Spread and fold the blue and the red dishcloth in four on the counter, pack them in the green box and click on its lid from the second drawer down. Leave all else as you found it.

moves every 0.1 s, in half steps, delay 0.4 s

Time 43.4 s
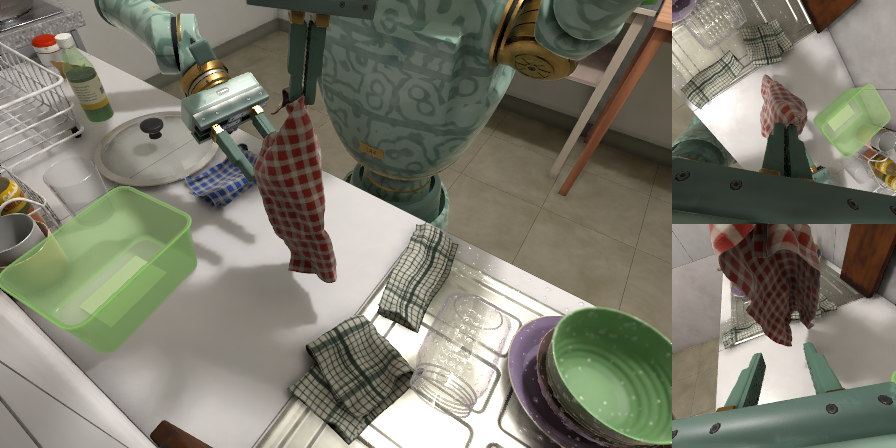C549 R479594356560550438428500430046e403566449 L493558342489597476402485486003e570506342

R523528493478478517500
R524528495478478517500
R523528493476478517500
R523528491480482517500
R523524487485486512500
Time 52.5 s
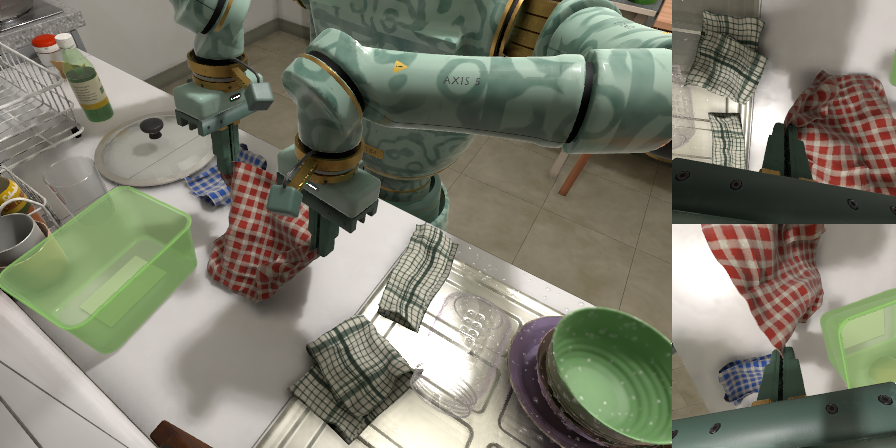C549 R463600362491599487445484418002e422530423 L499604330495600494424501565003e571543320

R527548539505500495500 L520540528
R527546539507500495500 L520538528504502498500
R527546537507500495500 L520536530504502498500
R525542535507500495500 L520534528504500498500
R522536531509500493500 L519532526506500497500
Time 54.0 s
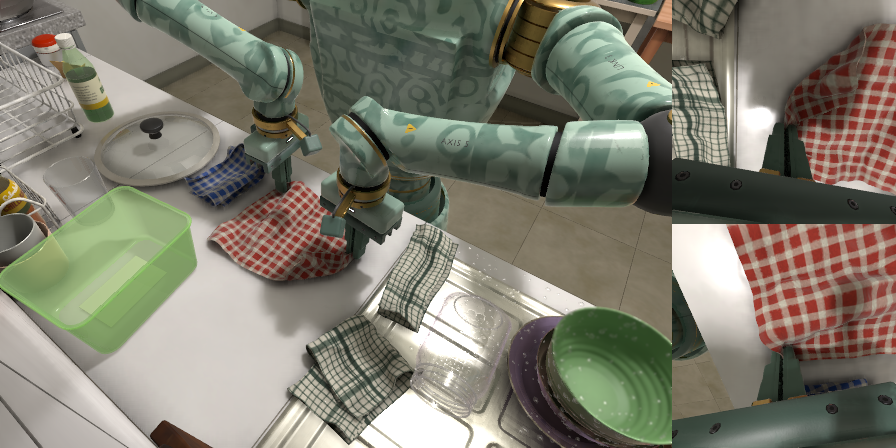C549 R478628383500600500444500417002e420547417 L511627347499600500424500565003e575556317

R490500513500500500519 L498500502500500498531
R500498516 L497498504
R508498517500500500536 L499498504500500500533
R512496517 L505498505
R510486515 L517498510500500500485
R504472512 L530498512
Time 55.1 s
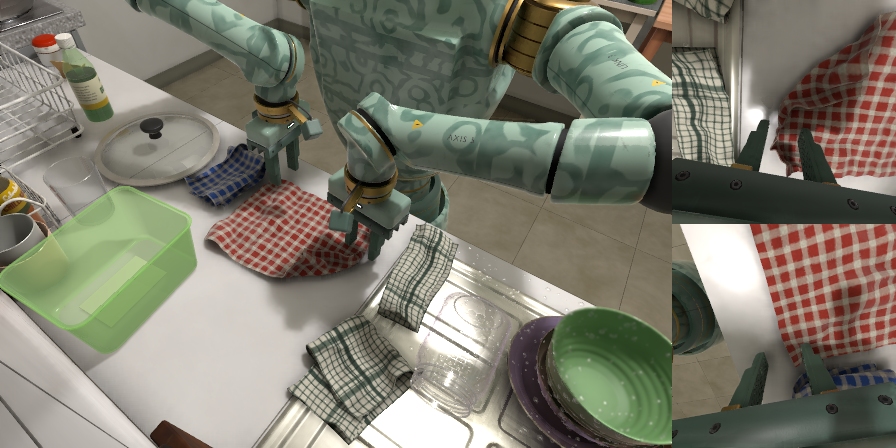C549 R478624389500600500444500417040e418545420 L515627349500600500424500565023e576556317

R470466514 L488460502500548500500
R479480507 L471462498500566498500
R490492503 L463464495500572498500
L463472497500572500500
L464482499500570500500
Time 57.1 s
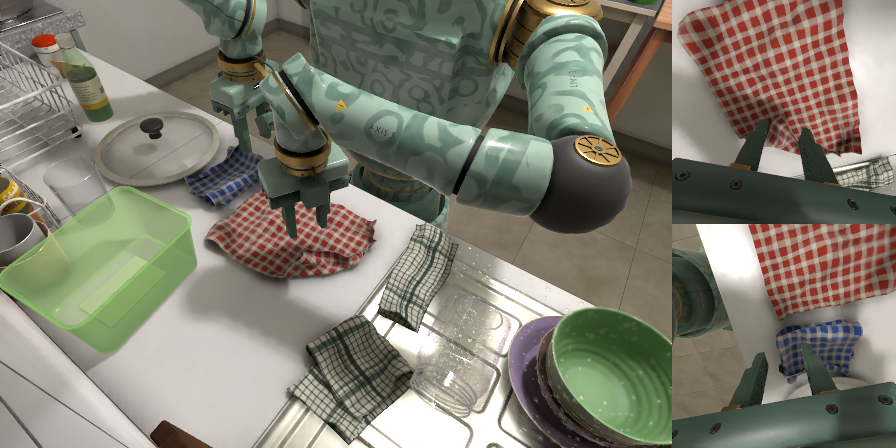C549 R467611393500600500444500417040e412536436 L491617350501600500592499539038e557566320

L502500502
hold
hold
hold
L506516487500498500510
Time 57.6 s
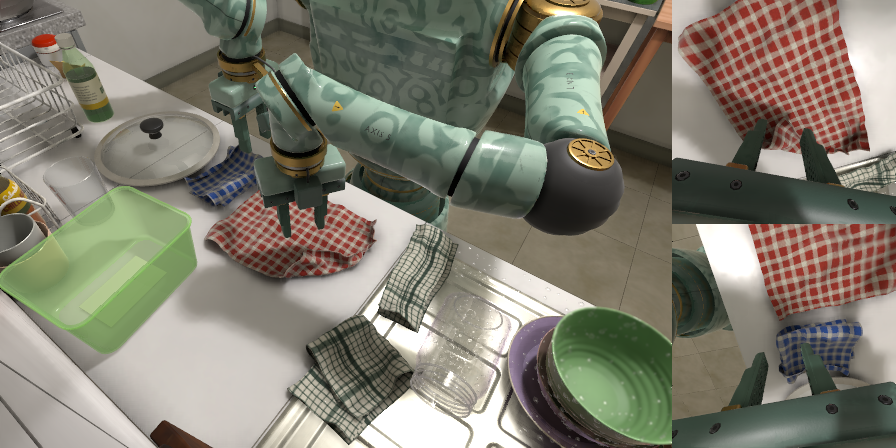C549 R467611393500600500444500417040e412536436 L491617350500600500594500535041e556567320

L511532476500496500514
L511538476500496500500
L508536483500496500500
L505532491e508530503
L502528498e502528504
L500516502
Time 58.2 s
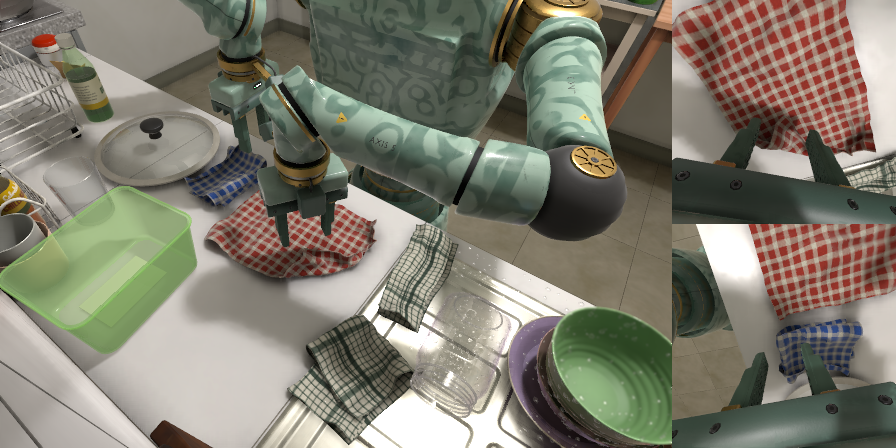C549 R467611393500600500444500417040e412536436 L492620347500600500593500536055e559569320

L500506502
hold
L502498502500500500482
hold
hold
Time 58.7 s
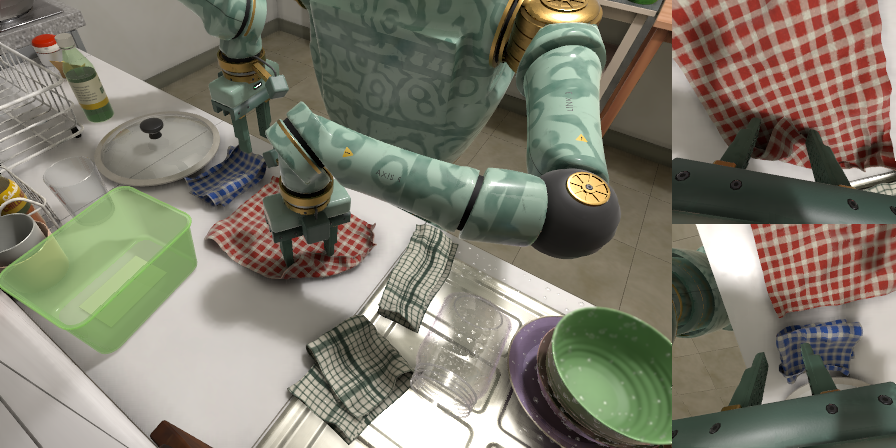C549 R467611393500600500444500417040e412536436 L493628345500600500593500538055e561576320

hold
L500500500498500500490
L500500500498500500490
L500498502500500500490
L500498502500500500490
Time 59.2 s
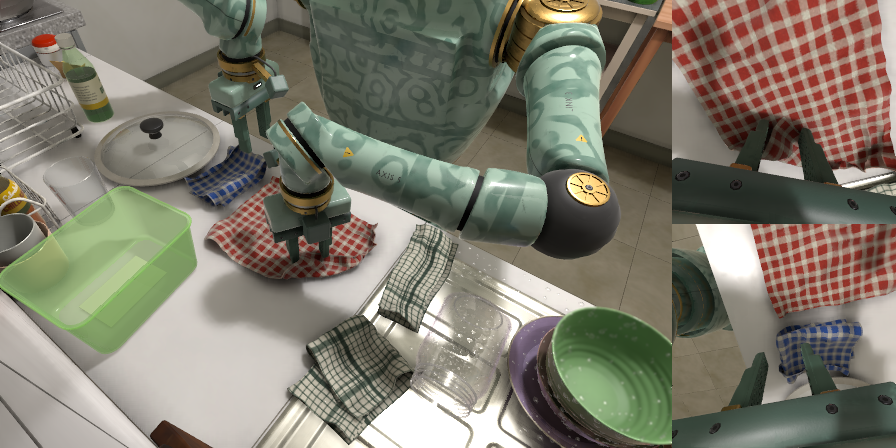C549 R467611393500600500444500417040e412536436 L493628345500600500593500538037e561576320

hold
hold
L500500500500500500492
L500500500500500500492
L502498502500500500495
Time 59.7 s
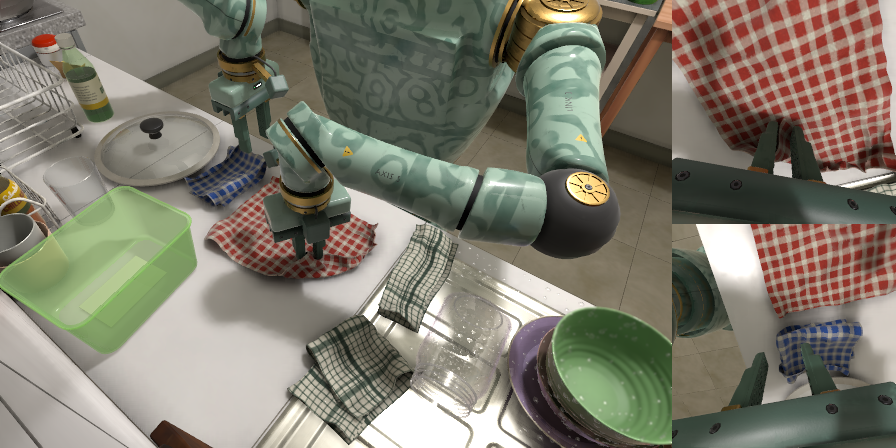C549 R467611393500600500444500417040e412536436 L493628345500600500593500538017e561576320

L502498502
hold
hold
L500498500
L503488492
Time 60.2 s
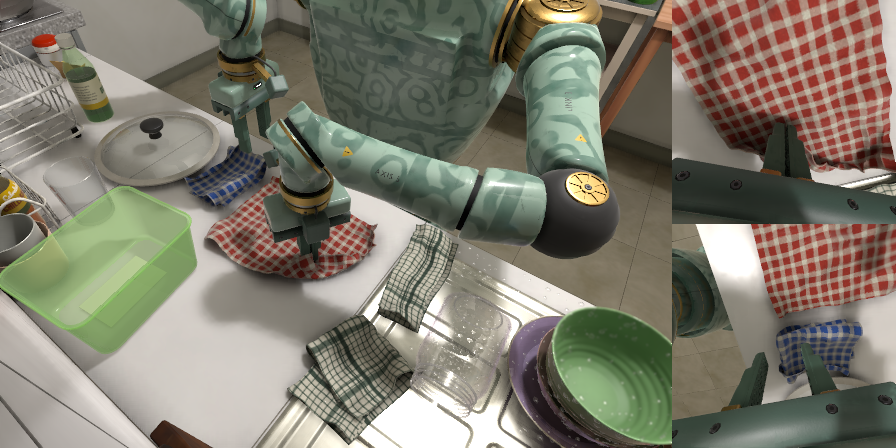C549 R467611393500600500444500417040e412536436 L493628345500600500593500538002e561576320

L506478481
L509476473
L512478466
L513486460
L513494458
L513502462
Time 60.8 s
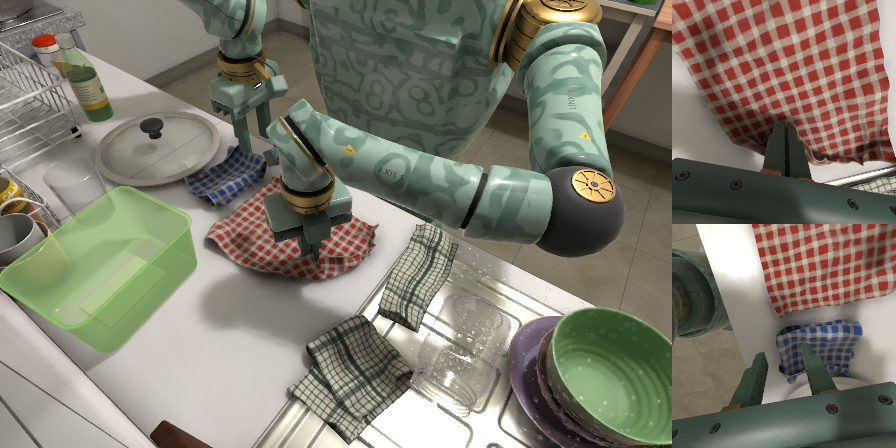C549 R467611393500600500444500417040e412536436 L493626342500600500593500538002e563574320

L511508464
L510512468
L509512475
L506508485
hold
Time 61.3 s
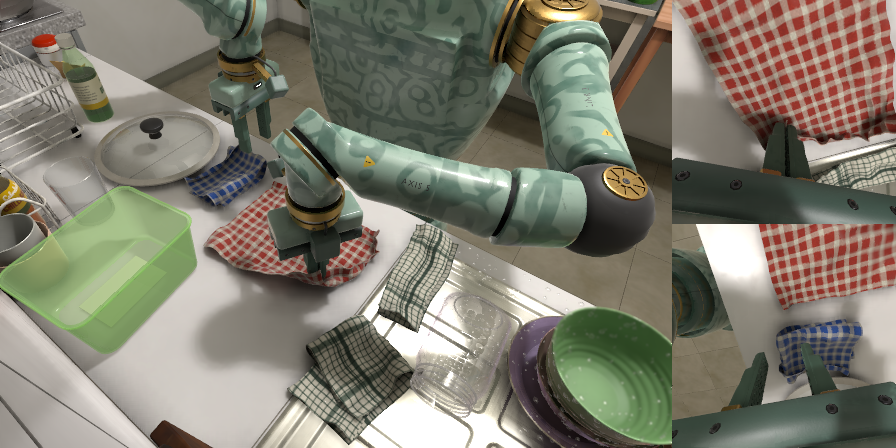C549 R467611393500600500444500417040e412536436 L496623333500600500593500538002e567573319

hold
hold
hold
R512508486
R526520468
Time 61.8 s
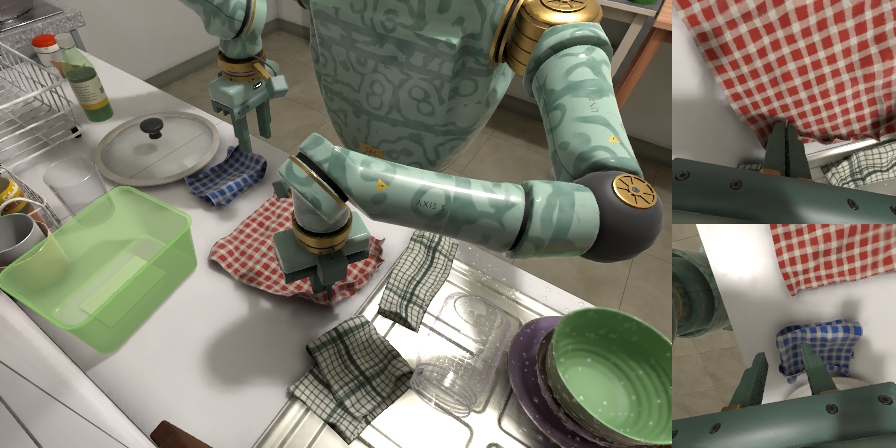C549 R467611393500600500444500417040e412536436 L498626327500600500593500538002e570575319

R538534451500502500500
R547542441
R549546443498502500500
R544544450498502500500
R534540465
R523536479
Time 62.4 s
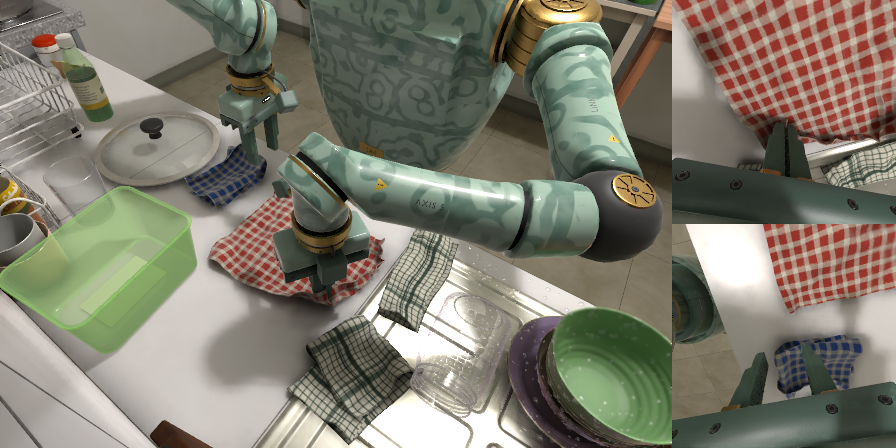C549 R471615387500600500444500417040e415539428 L498626327500600500593500538002e570575319

R513532492
R504526499
R498514512
R493504523
R490502530
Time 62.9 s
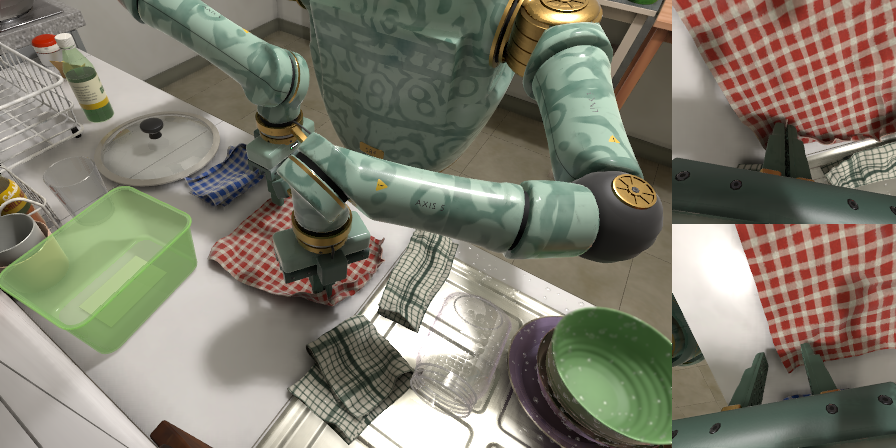C549 R481627376500600500443500418040e424547412 L498626327500600500593500538002e570575319

R490502532
R490502532
R492502529 L500498498500500500518
R495502521 L503500490
L506502481
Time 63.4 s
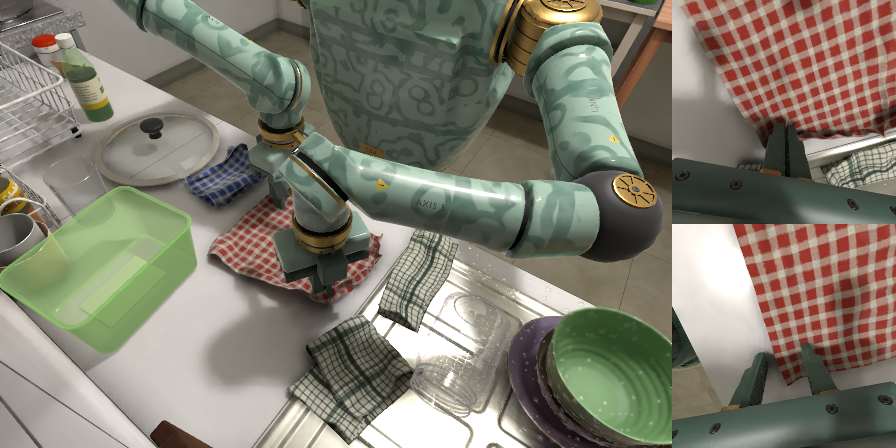C549 R481630379500600499443499418040e422548414 L498626327500600500593500538002e570575319

L509502473
L510496468
L509480475
L507464489500498500504
L508456513500492500500
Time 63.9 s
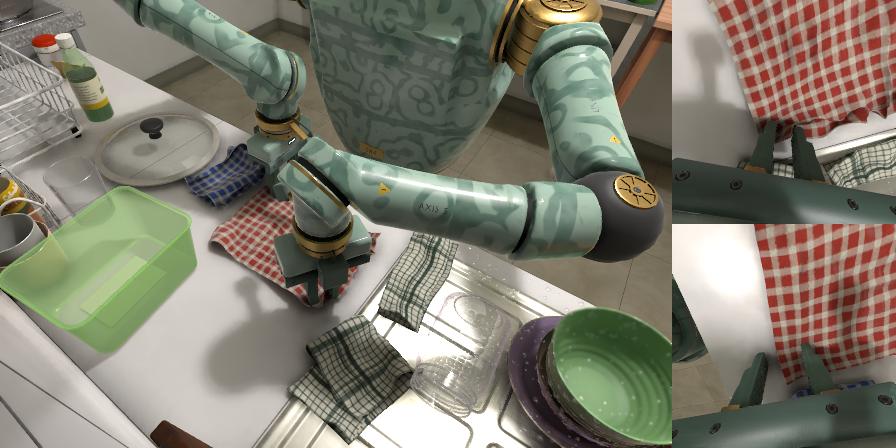C549 R479630384500600499443499418040e420548417 L499626324500600500593500538020e571575319

L515458538500482500512
L526468561500472500500
L534478576500462500508
L535484584500458500500
L535484586502458500507
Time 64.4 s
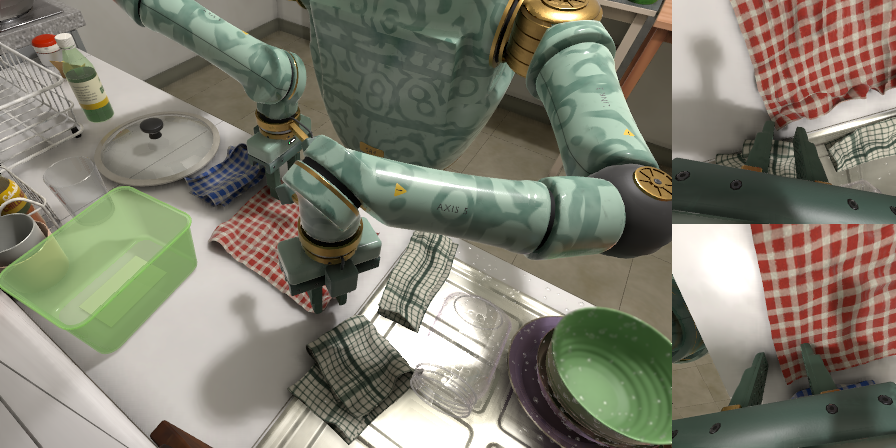C549 R479630384500600499443499418040e420548417 L501620321500600500592500540024e573571318

L535486584502462500500
L532486576502464498503
L526488559502472498500e496482501
L518492542502480500500e496490501
L509498523502490500500
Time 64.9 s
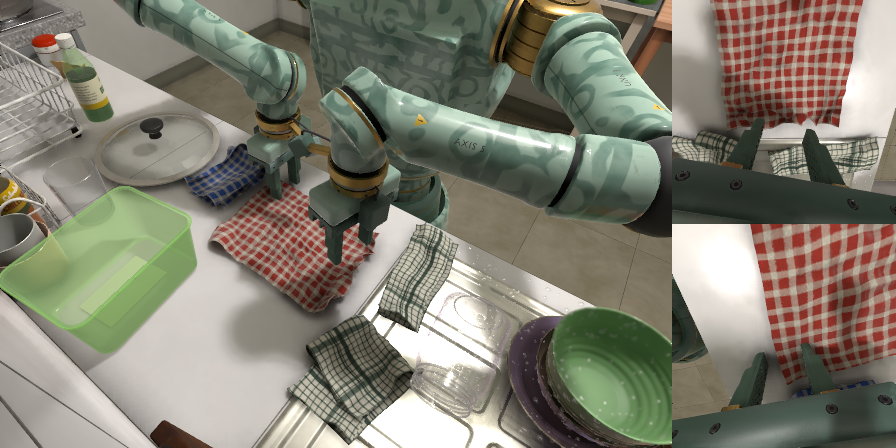C549 R479630384500600499443499418040e420548417 L510614343499600499571501570047e578561317

hold
hold
R500502502
L500502502500500500497
L499514506500502500500
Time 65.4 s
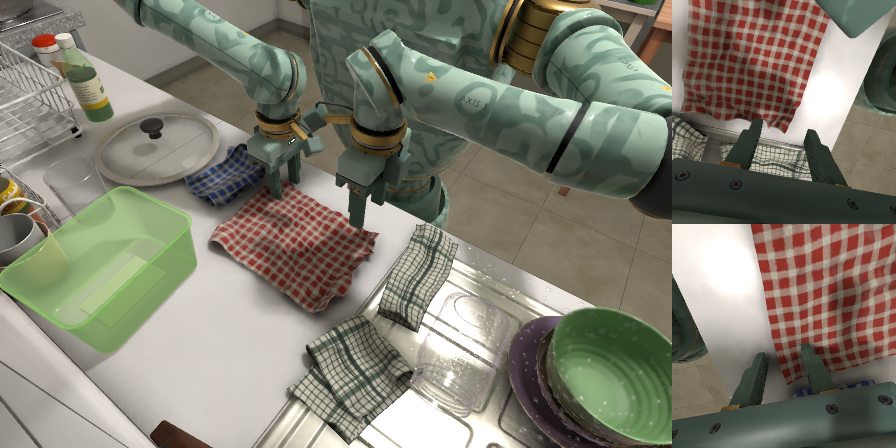C549 R479630384500600499443499418040e420548417 L515612354500600499557501582050e577557317

L497530510500504500495
L496544515500504500500
L496552517500504500500
L498546514500504500500
L497536508
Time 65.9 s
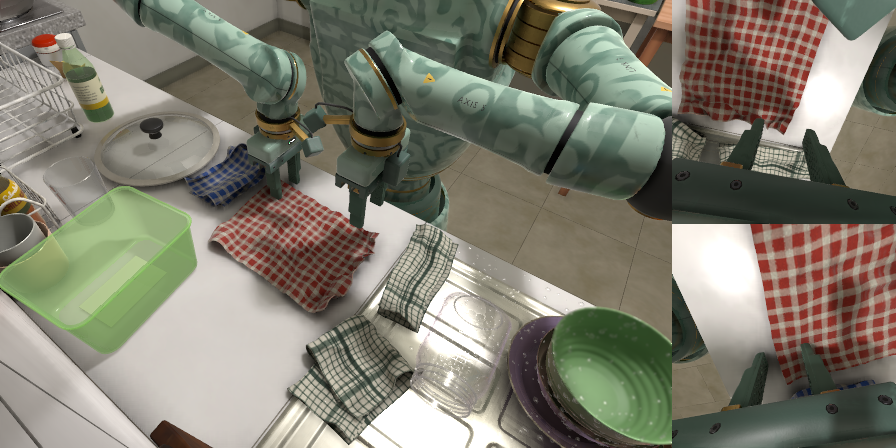C549 R479630384500600499443499418040e420548417 L515613354500600500557500582047e576558317

L499526504
L500522502
L500522502
L500520502
hold
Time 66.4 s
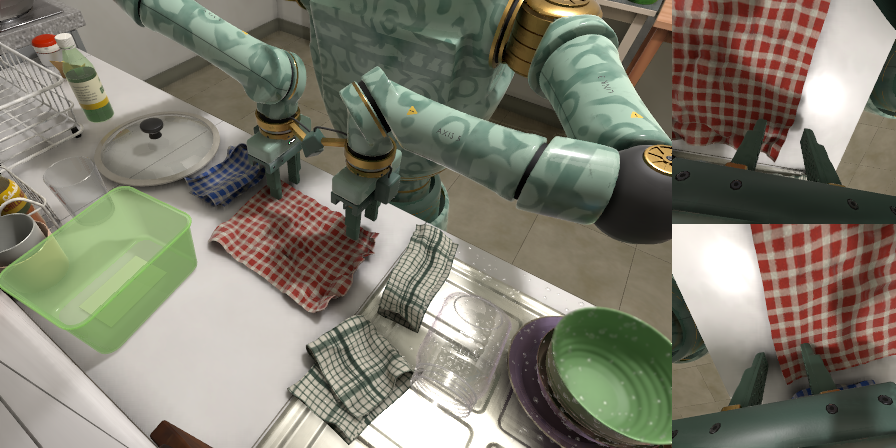C549 R479630384500600499443499418040e420548417 L514625358500600500560500580042e573567317

hold
L500504500
hold
R500502502502500500490 L500504500502500500488
R498502500 L500504498
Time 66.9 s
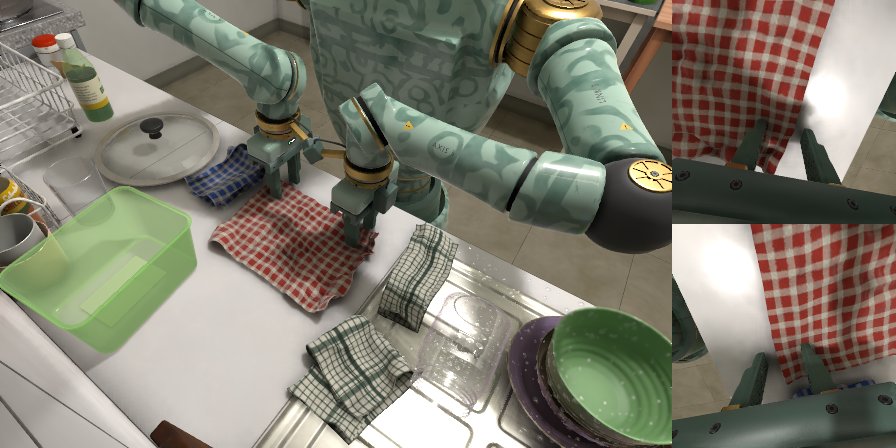C549 R479630384500600499443499418040e420548417 L513630358500600499560500580042e573570318

R498502498502500500485 L500504498500500500480
R496502497 L499504496
R496502497500500500490 L498504496502500498490
L498504496
R498502496500500500495 L498504496500500500495
R496502497500500500495 L498504496500500500495
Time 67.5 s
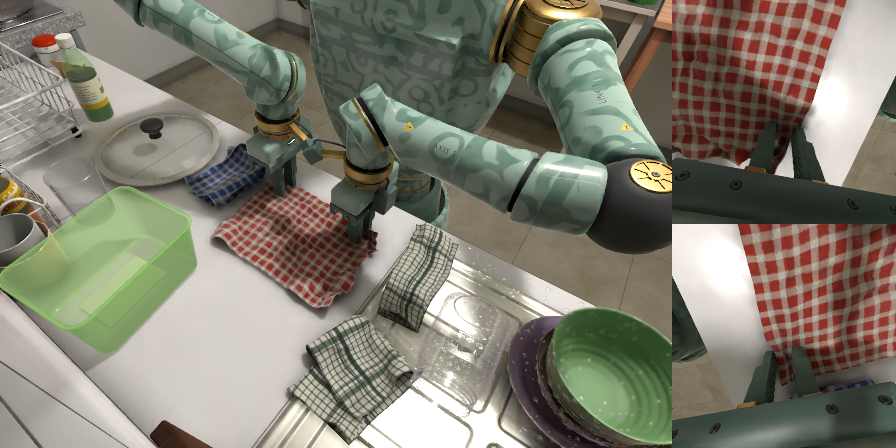C549 R479630384500600500443500418020e420548417 L513630358499600499560501580020e573570318

R496504497 L498504496
hold
R498500498 L499502496
R493486493502502500500e501484504 L495486491
R486468484500504500500 L488468483
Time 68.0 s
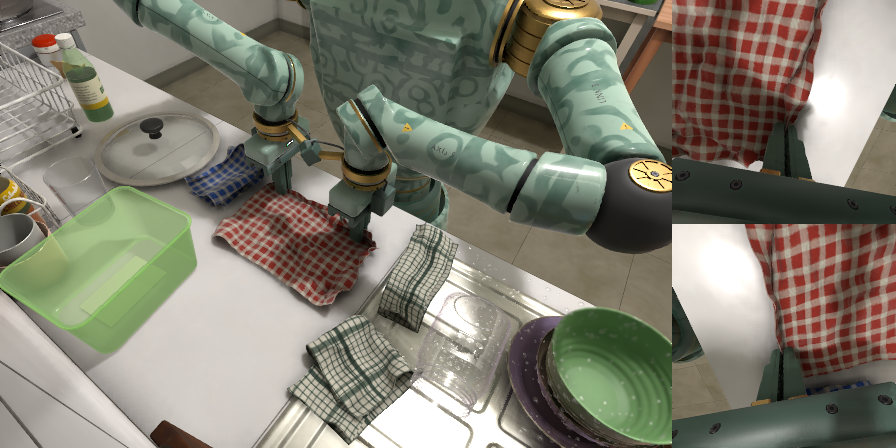C549 R478630383500600499443499418002e420548417 L512630357500600500560500580002e573570318

R483454478500506500500 L483454478
R478448473498506502500 L480448472498500502500
R471450461491504507500 L471448461491500507500
R463456450483502512500 L463456450483500512500
R459476445478500517500 L459474445476500517500e496500501
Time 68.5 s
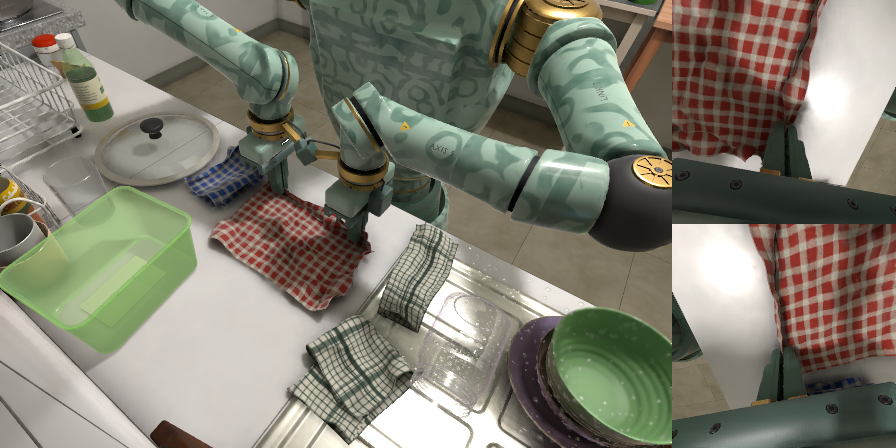C549 R476626380500600500441500419002e420544418 L511625354500600500560500580002e572566317

R459496445474500519500 L459496445472500520500
R463516448473500522500 L461516449472500520500
R466530456473500522500 L466528456472500520500
R473536465474500519500 L473534465474500519500
R478534473476500517500 L478536473476502519500
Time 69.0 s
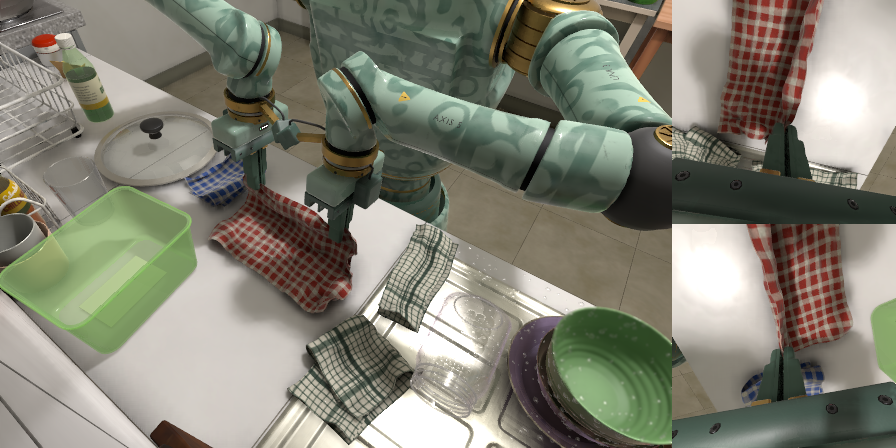C549 R468616370492599490440487421002e420538420 L503615343492599489560513579002e572562317

R485532478480500515500 L483534480480502517500
R490528483483500512500 L488528485484500514500
R493518493489500507500 L495518493489500507500
hold
L500500502
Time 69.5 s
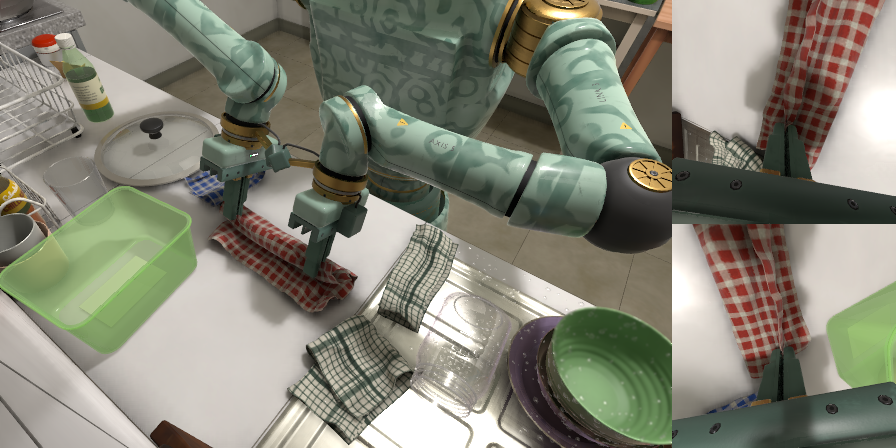C549 R459623359475591468445459427002e423539417 L494622332475591467555541573002e572571318

hold
R500498498500500500518 L500498500500500502519
R495496493 L495496493
R490492487500500500506 L490494485500500500509
R485494480 L483494480
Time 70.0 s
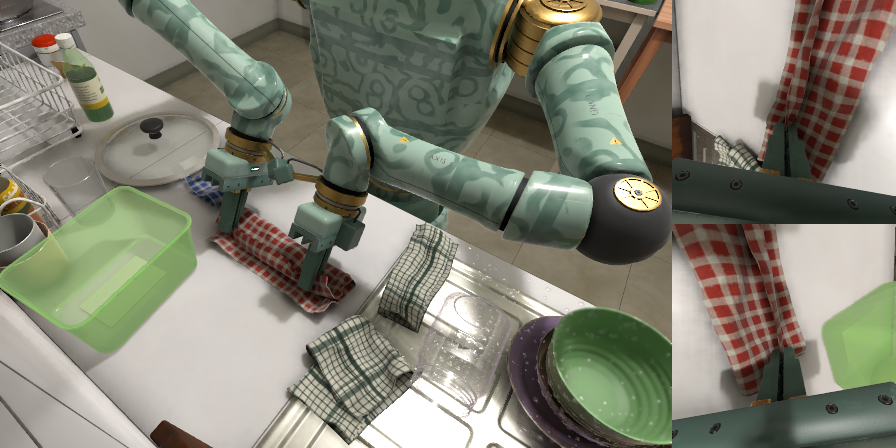C549 R458627356470587460447450431002e424542415 L492626330470587460553550569002e573576319

R483494476 L483492478502500498500
R488484485507500493500 L488484485509500493500
R496470497519500488500 L497470494517500488500
R507458505528498480500 L511454505526498481500
R519454510531490478505 L527446507531498476508
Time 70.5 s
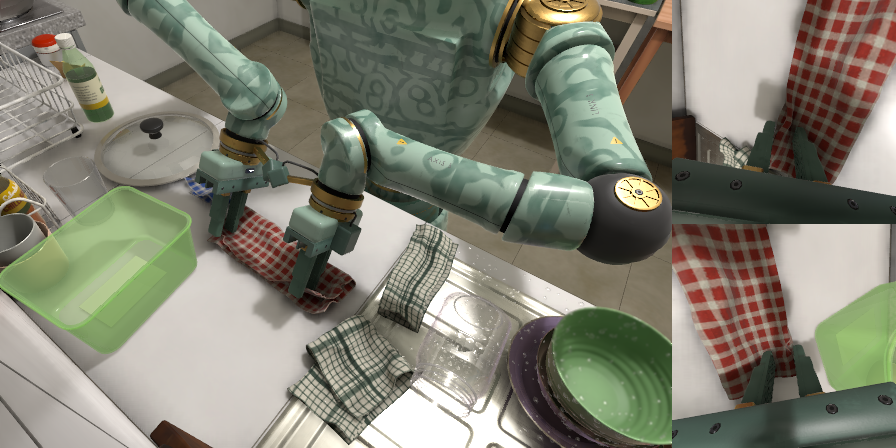C549 R456626353470587460447450431023e423542415 L490625327470587460552550569023e572575319

R529462504526466486500 L546444496530496480500
R532474496518442496505 L566444481522494485508
R537484491514428500500 L581446471519492488500
R537488489512426502504 L583448469517490488507
R535490487512426502500 L581450469517490488500
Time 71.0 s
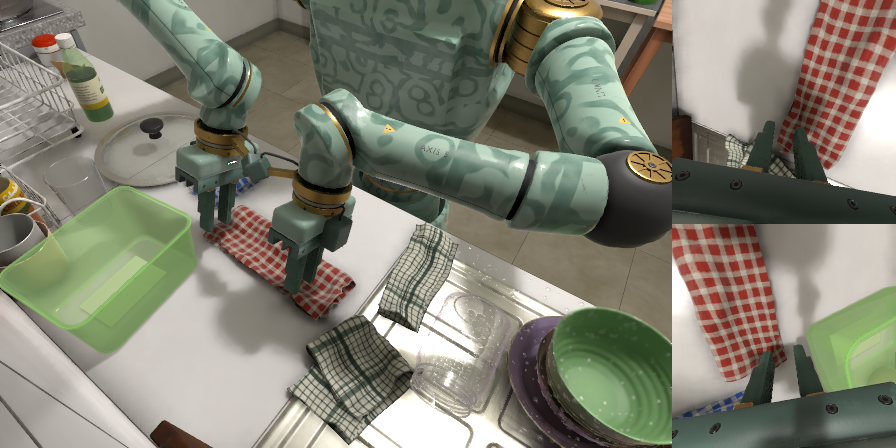C549 R456618352482595476444470422028e422539417 L491617326482595476557530576031e570567318

R535490489512426502505 L575452470517492488504
R535488489512428502500 L561462476513494490500
R535488489512428502504 L544474484509496493500
R535490489512426502500 L523488493
R533490490512428502504
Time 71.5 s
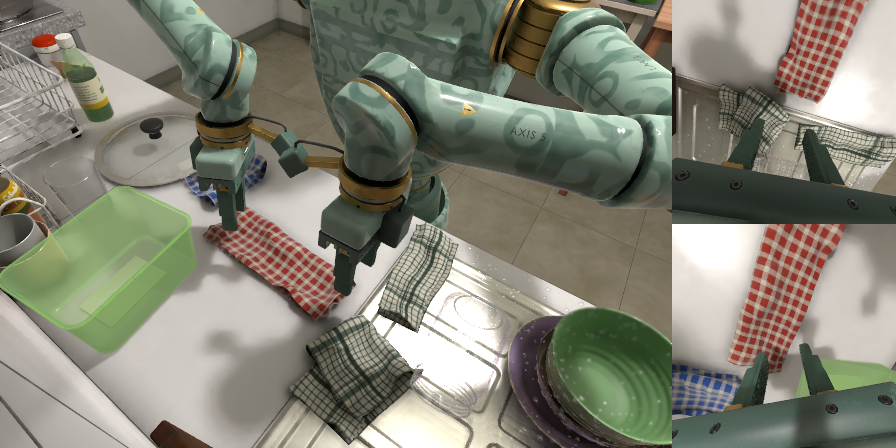C549 R465613350495599484500484401037e426537414 L510603319494600493554509584046e585556318

R529490492512436500500
R526490495510446501500 L500498500
R514494496506468501500
R504498499500488500500
R500500502
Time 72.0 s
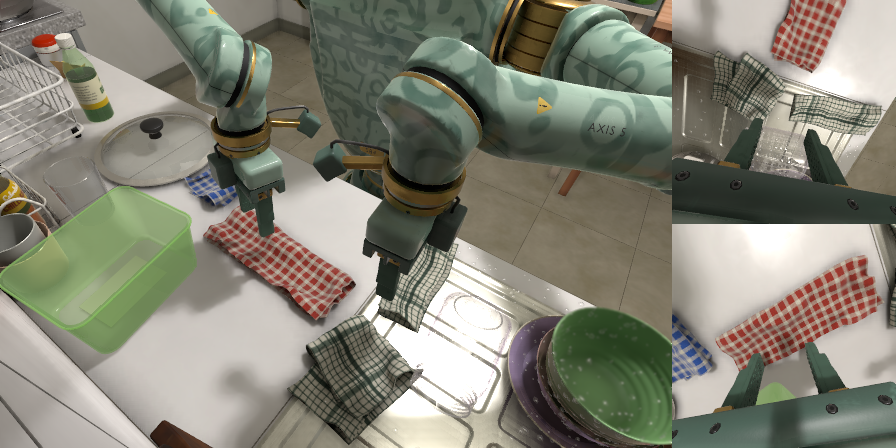C549 R474611347500600495562496421050e434536407 L520597315499600500552500586050e591552319

R500500502500500500500
hold
hold
R502516498500502500500
R503536494
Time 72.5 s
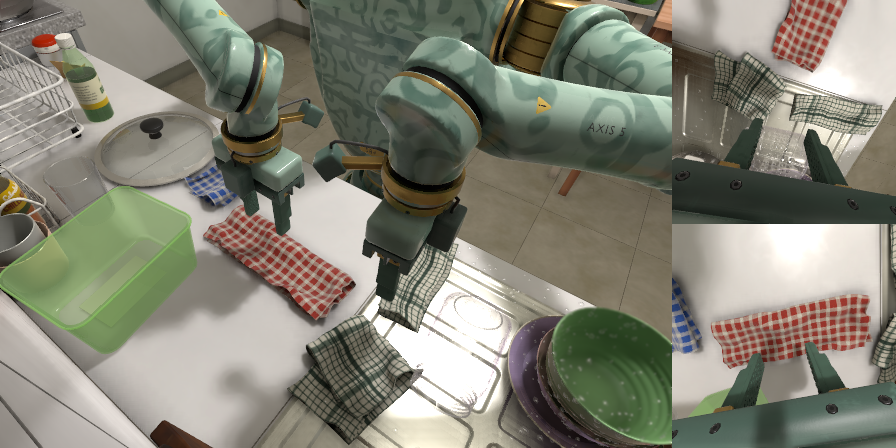C549 R477610346500600500580499440050e438536405 L520597315500600500552500586050e591552319

R505554491500502500500
R505560489500504500500
R505552491
R503540496498502500500
R502530498
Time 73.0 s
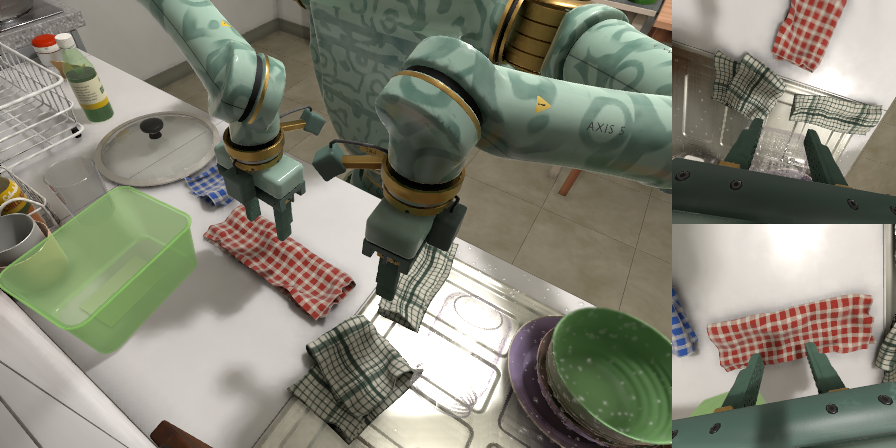C549 R478615345500600500579500439050e439540402 L520597315500600500552500586050e591552319

R500524500
R500522500
R500520500
R500512502
R500506502
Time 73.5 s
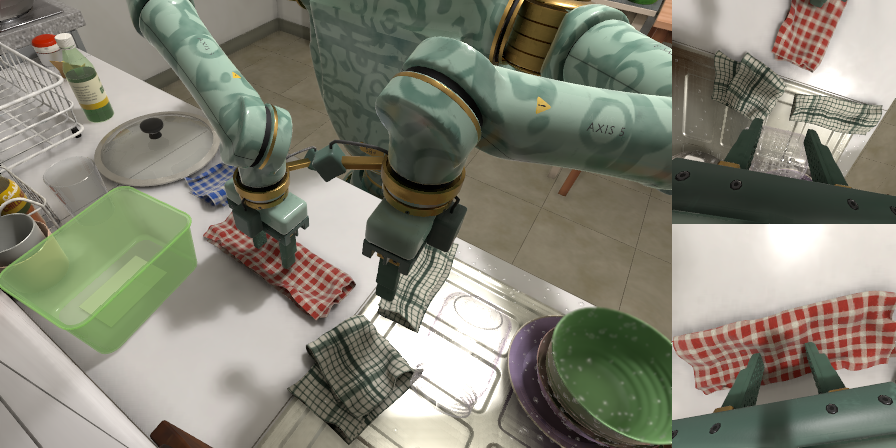C549 R478626343500600500578500437050e440546400 L520597315500600500552500586050e591552319

hold
hold
R500504502500500500490
R500504502500502500490
R500502502500502500490
R500502502500502498490
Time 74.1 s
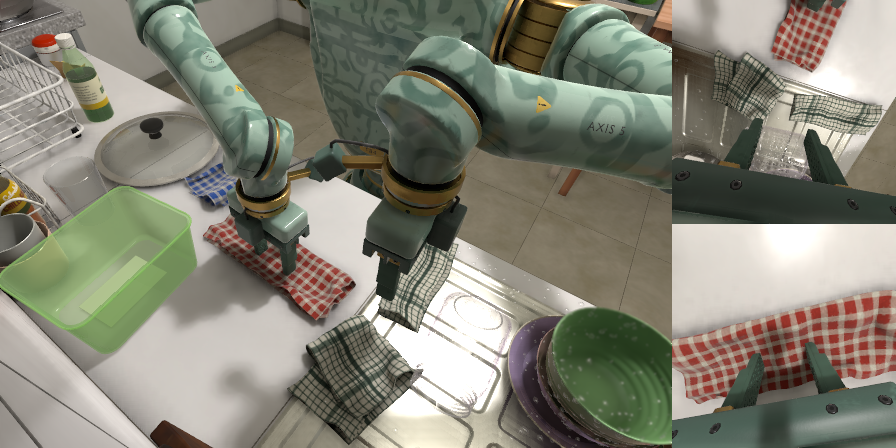C549 R478630343500600500578500437050e440548399 L520597315500600500552500586050e591552319

R500504502500502498490
R500504502500502500490
R500504502502500500490
R500502502502500500490
R500502502500502500490
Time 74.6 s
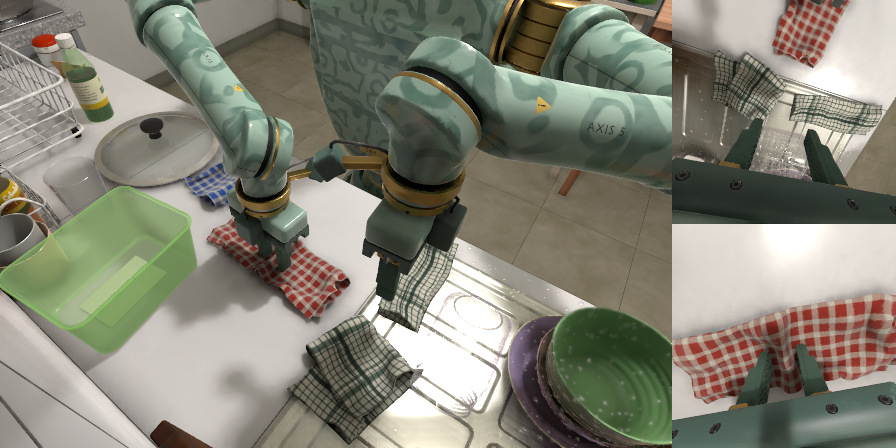C549 R478629343500600499577500436030e440548399 L520597315500600500552500586050e591552319

R500504502500502500495
R500504502500500500495
R500500502
R500482502
R500460500
